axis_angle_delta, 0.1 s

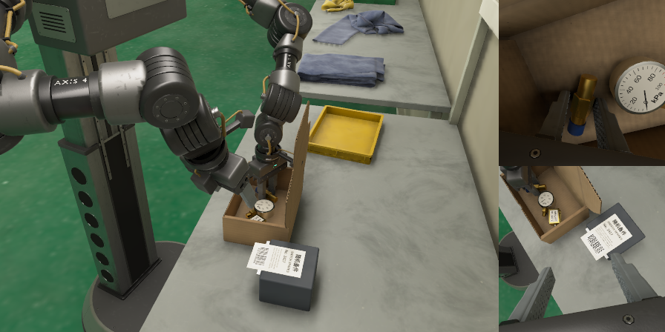R 524 -251 275, 6 46 -88, 99 -14 -1, 69. L 438 71 18, 0 0 -100, -27 -96 0, 30. Base. Camera 841 -770 750, -40 72 -57, 88 48 0

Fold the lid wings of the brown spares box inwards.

right position: 0.0 0.0 0.0
left position: 0.0 0.0 2.7
base: 0.0 0.0 0.0
